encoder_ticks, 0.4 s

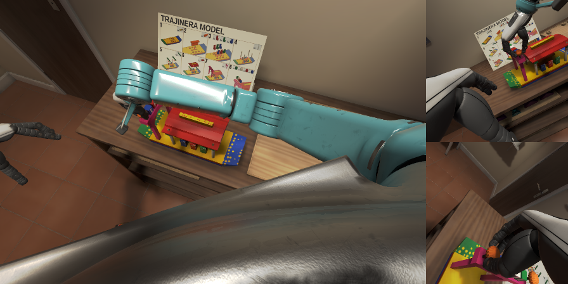R joints 52 -1 -66 84 20 -78 29, 471 91 213, 8 -14 -99, 79 61 -2, 19, tips 15 28 124, 21 62 126, 4 63 125. L joints 2 53 8 113 83 -77 -11, 375 326 263, -16 -25 -96, -84 54 0, 96, tips 15 12 123, 21 -106 124, 4 -106 125. Torso joints 463. Base. Head -17 63. Camera 87 -19 680, 43 -13 -89, -30 -96 0
2637,2036,1299,3007,2275,1157,2375,19,15,28,124,21,62,126,4,63,125,2066,2656,2143,3329,2991,1167,1918,96,15,12,123,21,-106,124,4,-106,125,463,0,0,2048,1852,2764

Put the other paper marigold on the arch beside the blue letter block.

2636,2036,1298,3006,2275,1158,2375,25,15,25,125,21,65,125,4,66,126,2066,2656,2143,3329,2991,1167,1918,96,15,12,123,21,-106,124,4,-106,125,463,0,0,2048,1853,2763
